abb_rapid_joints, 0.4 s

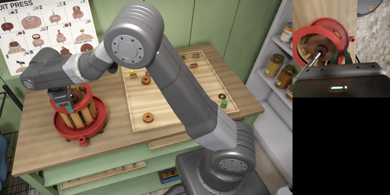R joints -60 45 66 0 70 -29, 415 476 209, 0 0 -100, -100 2 0, 18. Torso joints 544. Base. Camera -163 300 833, 64 -14 -75, -27 -96 -5
MoveAbsJ [-59.6,44.8,65.6,-0.1,69.6,-29.2], vmax, fine, tool0;
g_MoveTo 17.6;
Set_torso [544.4];
Set_base [0.0,0.0,0.0];

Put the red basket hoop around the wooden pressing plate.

MoveAbsJ [-59.6,45.1,66.0,-0.4,68.7,-29.1], vmax, fine, tool0;
g_MoveTo 0.0;
